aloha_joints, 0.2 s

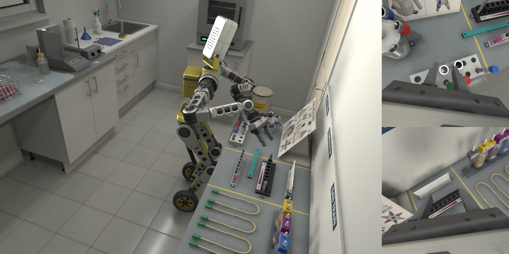R joints 102 100 -86 113 -116 73 44, 419 -546 1050, 61 -35 -71, -50 -87 0, 64. L joints 63 6 -83 124 -144 95 66, 321 -104 900, 44 -37 -82, -64 -77 0, 33. Torso joints 369. Base. Camera 210 -1793 1886, -12 83 -55, 98 18 6
[1.103, 0.110, -1.441, 2.158, -2.511, 1.654, 1.151, 0.30, 1.783, 1.745, -1.494, 1.973, -2.025, 1.267, 0.763, 0.58, 0.369, 0.000, 0.000, 0.000]

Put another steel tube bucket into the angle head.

[1.101, 0.111, -1.443, 2.154, -2.511, 1.650, 1.148, 0.30, 1.782, 1.746, -1.494, 1.973, -2.025, 1.266, 0.763, 0.58, 0.369, 0.000, 0.000, 0.000]
